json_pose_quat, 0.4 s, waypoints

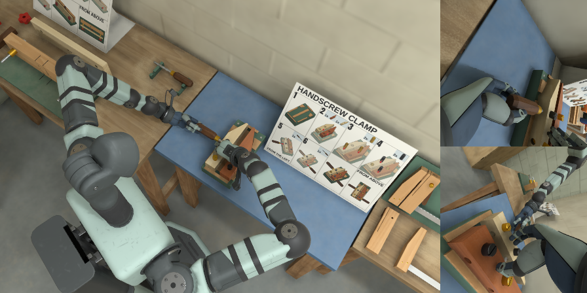R 447 68 940, 32 16 -93, -32 95 5, 48, tips 12 9 105, 20 69 105, 5 70 105, -8 34 55. L 437 216 908, 30 -95 1, -48 -14 87, 22, tips 12 -22 104, 20 -57 106, 5 -56 104, -8 -35 48. Base. Camera 96 -344 2215, 25 32 -91, 80 -61 0
{"right": {"position": [0.447, 0.068, 0.940], "rotation": [0.173, -0.154, 0.971, 0.055], "gripper": 0.048, "thumb": [0.012, 0.009, 0.105], "index": [0.020, 0.069, 0.105], "middle": [0.005, 0.070, 0.105], "ring": [-0.008, 0.034, 0.055]}, "left": {"position": [0.437, 0.216, 0.908], "rotation": [0.650, 0.700, -0.076, 0.286], "gripper": 0.022, "thumb": [0.012, -0.022, 0.104], "index": [0.020, -0.057, 0.106], "middle": [0.005, -0.056, 0.104], "ring": [-0.008, -0.035, 0.048]}, "base": [0.000, 0.000, 0.000]}

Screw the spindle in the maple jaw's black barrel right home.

{"right": {"position": [0.447, 0.066, 0.935], "rotation": [0.170, -0.154, 0.972, 0.057], "thumb": [0.016, 0.008, 0.105], "index": [0.020, 0.070, 0.105], "ring": [-0.008, 0.034, 0.056]}, "left": {"position": [0.438, 0.215, 0.908], "rotation": [0.480, 0.612, -0.350, 0.522], "gripper": 0.007, "thumb": [0.013, -0.032, 0.102], "index": [0.019, -0.051, 0.104], "middle": [0.005, -0.052, 0.103], "ring": [-0.008, -0.036, 0.047]}}
